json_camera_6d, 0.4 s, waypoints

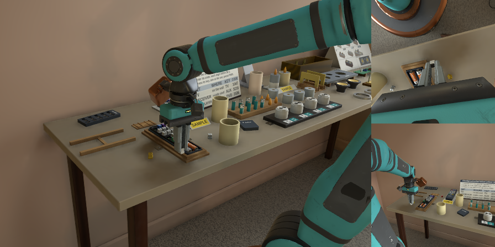R -12 60 893, -4 92 38, -80 20 -57, 10. Camera 470, 3 -92 -39
{"arm": {"position": [-0.012, 0.060, 0.893], "rotation": [0.605, 0.323, -0.727, -0.795, 0.203, -0.572], "gripper": 0.010}}

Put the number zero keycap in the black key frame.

{"arm": {"position": [0.018, 0.037, 0.948], "rotation": [-0.139, 0.378, -0.915, -0.990, -0.084, 0.116], "gripper": 0.008}}
